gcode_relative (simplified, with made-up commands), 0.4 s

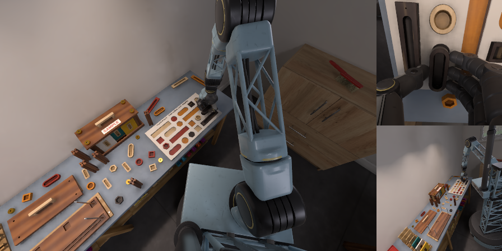R 650 176 831, 0 0 -100, 59 80 0, 29, tips 0 -28 175, 30 25 178, 0 24 178, -30 23 178. Base. Camera 5 213 1723, 48 7 -87, 14 -99 0

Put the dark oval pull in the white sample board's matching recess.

G91 G1 X1.0 Y2.6 Z-5.1 A0.0 B0.0 C1.0 S14.2
